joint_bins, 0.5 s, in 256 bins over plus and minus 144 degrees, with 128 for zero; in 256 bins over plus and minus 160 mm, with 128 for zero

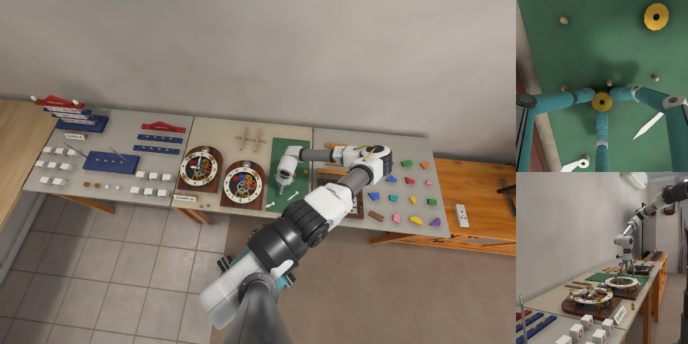R joints -16 78 -24 110 -119 58 21, 256 -405 23, -1 0 -100, -99 -15 1, 21, tips 0 -16 199, 15 9 199, -14 8 199. Torso joints 508. Base. Head -39 67. Camera 18 -48 1228, 30 -24 -92, -62 -78 0

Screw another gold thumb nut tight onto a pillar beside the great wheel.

136 127 127 134 129 137 99 7 128 130 127 125 126 127 130 127 127 128 128 128 128 128 128
